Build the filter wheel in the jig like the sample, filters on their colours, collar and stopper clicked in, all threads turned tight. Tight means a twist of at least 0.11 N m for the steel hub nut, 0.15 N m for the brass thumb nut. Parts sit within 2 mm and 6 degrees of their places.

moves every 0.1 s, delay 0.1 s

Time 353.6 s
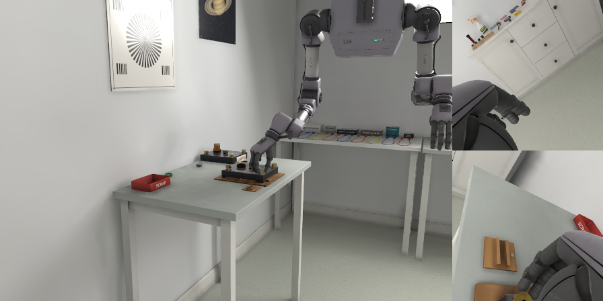C512 R537599632499600501419500442025t515526625i522566625m505567626r489541564l473538558e603527708 L682561569500600500543500590096t515512623i526395624m505393625r484394622l460398603e718523666

R500499500499447500500l500500501
R500499500500448499500
R500499500500447498500
R500499500500445498500
R500499500500442498500
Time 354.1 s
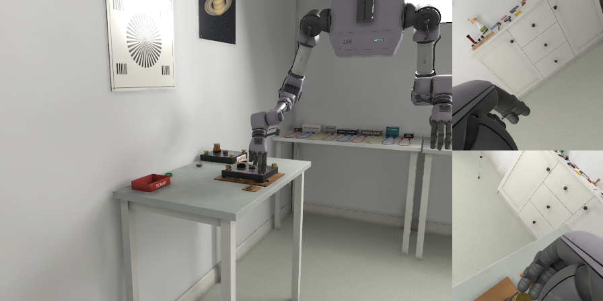C512 R538599632498600501502501400025t515527625i522566625m505567626r489540566l473537559e580522719 L681561569500600500543500590096t515512623i526395624m505393625r484394622l460398603e718523666

R500498499500443498500
R499498499500443498500
R499498500500443498500
R499499499500442498500
R500500499501443498500
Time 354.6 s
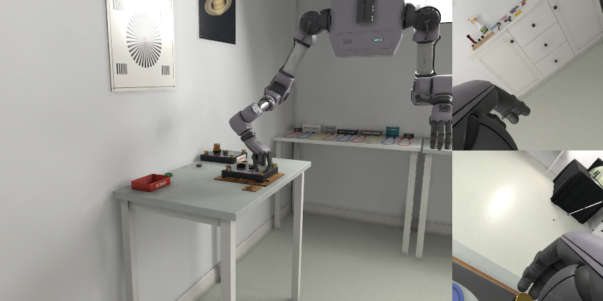C512 R537599633499600499591501459025t515527625i522566625m505567626r489540566l473537559e561522697 L681561569500600500543500590096t515512623i526395624m505393625r484394622l460398603e718523667

R500501499502442499500
R500501499502442499500
R500500499502452499500
R501499499501475499500
hold
